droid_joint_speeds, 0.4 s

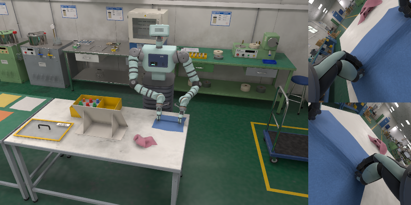R joints 47 4 -80 71 34 -89 121, 410 61 10, 0 0 -100, 100 -10 0, 1, tips 14 37 99, 18 48 102, 4 52 102. L joints 6 32 -26 95 31 -60 44, 429 250 10, 0 0 -100, -100 10 0, 1, tips 15 -37 99, 18 -48 102, 3 -53 102. Torso joints 371. Base. Camera 2192 256 1232, -86 -12 -50, -14 99 1

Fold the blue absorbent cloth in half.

[0.00, -0.01, -0.01, -0.03, -0.01, 0.03, -0.01, 1.00, -0.005, -0.034, 0.023, 0.001, 0.017, 0.012, 0.000, 0.005, 0.005, 0.00, 0.00, 0.00, -0.02, -0.01, 0.02, -0.01, 1.00, -0.006, 0.036, 0.021, -0.001, -0.017, 0.012, 0.000, -0.002, 0.006, 0.000, 0.000, 0.000, 0.000]
